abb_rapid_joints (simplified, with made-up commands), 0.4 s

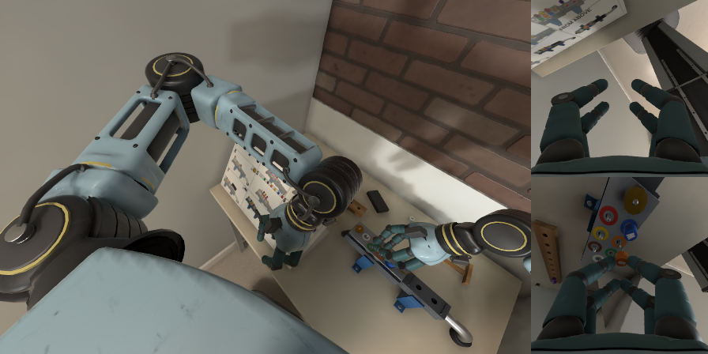R joints 76 64 -91 117 98 -64 -141, 397 -152 1003, -7 42 -91, -99 -16 0, 12, tips 18 -11 132, 19 17 132, -19 7 130, -19 -6 131. L joints 97 27 -96 131 -70 95 -33, 233 89 1082, -23 25 -94, -72 -69 -1, 30, tips 18 23 131, 19 -23 131, -19 -23 131, -19 23 131. Torso joints 805. Base. Camera 118 36 1497, 52 31 -80, 50 -86 0
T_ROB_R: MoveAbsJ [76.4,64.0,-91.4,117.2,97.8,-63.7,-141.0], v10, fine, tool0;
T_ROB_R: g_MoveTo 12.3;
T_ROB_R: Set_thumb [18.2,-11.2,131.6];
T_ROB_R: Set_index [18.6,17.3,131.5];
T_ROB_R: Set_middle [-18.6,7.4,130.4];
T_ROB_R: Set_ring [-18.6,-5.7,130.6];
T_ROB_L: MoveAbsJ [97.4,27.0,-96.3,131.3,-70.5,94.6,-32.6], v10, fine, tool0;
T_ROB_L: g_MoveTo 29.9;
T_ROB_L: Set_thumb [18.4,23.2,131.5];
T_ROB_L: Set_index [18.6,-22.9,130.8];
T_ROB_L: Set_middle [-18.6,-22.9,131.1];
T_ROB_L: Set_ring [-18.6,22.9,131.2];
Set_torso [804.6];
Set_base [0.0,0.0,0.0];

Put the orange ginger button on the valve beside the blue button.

T_ROB_R: MoveAbsJ [74.6,62.9,-91.8,114.6,98.1,-62.1,-143.2], v30, fine, tool0;
T_ROB_R: g_MoveTo 0.0;
T_ROB_R: Set_thumb [18.2,-6.8,130.1];
T_ROB_R: Set_index [18.6,9.9,129.4];
T_ROB_R: Set_middle [-18.6,3.8,129.0];
T_ROB_R: Set_ring [-18.6,-2.2,129.2];
T_ROB_L: g_MoveTo 29.7;
T_ROB_L: Set_thumb [18.4,23.1,131.5];
T_ROB_L: Set_index [18.6,-23.0,130.8];
T_ROB_L: Set_middle [-18.6,-22.1,130.3];
T_ROB_L: Set_ring [-18.6,22.8,131.2];
